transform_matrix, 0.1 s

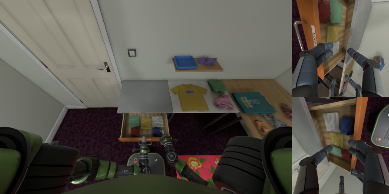R 311 -132 893, 52 14 -84, -85 -1 -53, 40, tips 0 -29 145, 12 28 146, -12 28 146. L 290 16 886, 82 1 -57, 57 1 82, 35, tips 0 27 145, 12 -26 146, -12 -26 146. Base. Head 0 55. Camera 100 -1 1760, 58 0 -82, 0 -100 0
right matrix: 0.088 -0.847 0.525 0.311 -0.990 -0.014 0.143 -0.132 -0.114 -0.532 -0.839 0.893; gripper: 0.040; thumb: 0.000 -0.029 0.145; index: 0.012 0.028 0.146; middle: -0.012 0.028 0.146
left matrix: -0.015 0.572 0.820 0.290 1.000 0.008 0.013 0.016 0.001 0.820 -0.572 0.886; gripper: 0.035; thumb: 0.000 0.027 0.145; index: 0.012 -0.026 0.146; middle: -0.012 -0.026 0.146
base: 0.000 0.000 0.000
head: -0.001 0.959

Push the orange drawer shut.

right matrix: 0.088 -0.848 0.523 0.311 -0.990 -0.014 0.144 -0.132 -0.115 -0.530 -0.840 0.893
left matrix: -0.015 0.574 0.819 0.289 1.000 0.007 0.013 0.016 0.002 0.819 -0.574 0.886; gripper: 0.036
base: -0.046 0.000 0.000
